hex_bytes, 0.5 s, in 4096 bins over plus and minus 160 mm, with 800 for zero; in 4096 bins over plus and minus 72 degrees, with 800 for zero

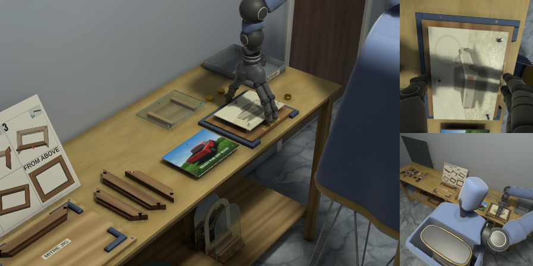R 175 1203 1931, 2 100 -2, 77 -3 -63, 152, tips 0 -92 177, 15 90 178, -15 90 178. Base. Camera 1253, 0 56 83, 100 0 0

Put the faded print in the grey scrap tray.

7FF8008098008008000558008538018007C77FF8007B3802800800800
